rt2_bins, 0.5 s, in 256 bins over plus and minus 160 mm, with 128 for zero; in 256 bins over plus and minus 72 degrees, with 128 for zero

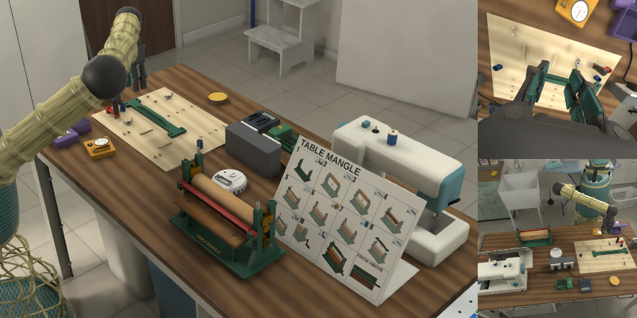R 646 201 216, 0 -1 -100, -36 93 -1, 40. Base. Camera 371 -1718 1204, 26 78 -57, 94 -33 -1

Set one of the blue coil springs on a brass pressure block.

0 115 233 106 128 128 127 165 128 128 128
